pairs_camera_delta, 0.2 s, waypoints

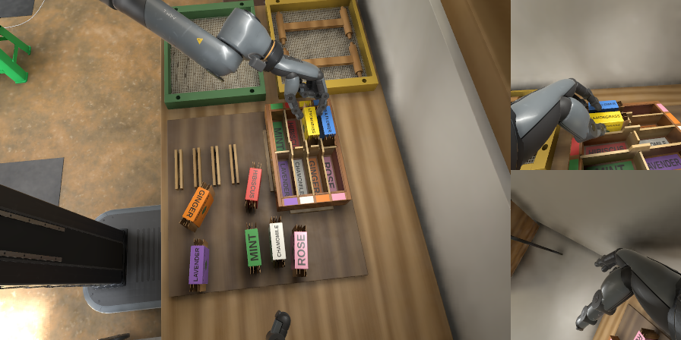R 69 208 336, 68 -70 24, 71 70 2, 96, tips 17 -13 122, 29 106 124, 6 107 125, -18 107 121. L 122 -135 702, 24 80 55, -95 30 -3, 15, tips 16 -24 123, 25 -67 125, 6 -45 63, -14 -42 56. Camera 722, 0 -34 -94

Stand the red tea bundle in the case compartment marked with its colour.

R: position x=+0 y=+0 z=+0 | L: position x=+0 y=-4 z=-10 grip=+1 thumb thumb_x=+0 thumb_y=+0 thumb_z=+0 index index_x=+0 index_y=+0 index_z=+0 middle middle_x=+0 middle_y=+1 middle_z=+7 ring ring_x=+0 ring_y=+1 ring_z=+5
